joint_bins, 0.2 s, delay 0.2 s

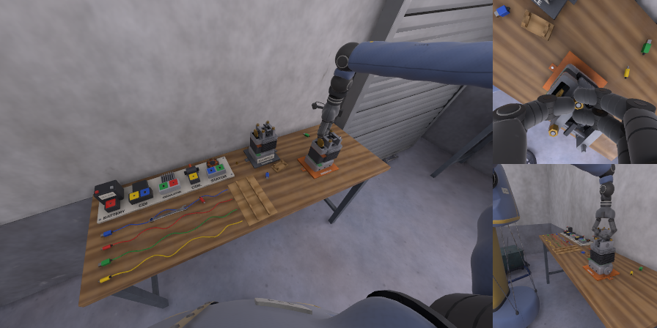R joints 102 48 -112 86 -78 8 162, 840 -433 206, 0 0 -100, 83 -56 0, 0, tips 0 -11 158, 15 8 160, -15 8 159. Torso joints 758. Base. Head -4 47. Camera 136 -13 792, 67 -4 -74, -6 -100 0

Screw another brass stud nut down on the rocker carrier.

133 127 120 128 132 132 127 18 128 121 130 128 136 129 128 136 129 128 128 128 128 128 128
